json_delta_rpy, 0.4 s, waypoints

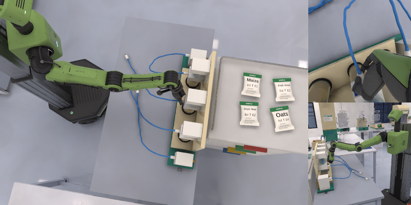R 696 -440 169, 31 -75 -59, 7 63 -77, 4, tips 21 35 106, 18 62 108, 6 45 62, -10 43 56. Base. Camera 487 -713 1533, 4 22 -97, 97 -23 -1

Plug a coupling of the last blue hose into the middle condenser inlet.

{"arm": {"position": {"x": -1.1, "y": 0.4, "z": -0.3}, "rotation": {"roll": 0.0, "pitch": 0.0, "yaw": 0.1}, "grip": 0.16, "thumb": {"thumb_x": -2.6, "thumb_y": -8.9, "thumb_z": 0.4}, "index": {"index_x": -1.2, "index_y": 6.8, "index_z": -1.0}, "middle": {"middle_x": 0.0, "middle_y": -1.5, "middle_z": 6.0}, "ring": {"ring_x": 0.0, "ring_y": -1.5, "ring_z": 4.5}}, "base": {"forward": -0.1, "left": 0.0, "turn_left": 0.0}}
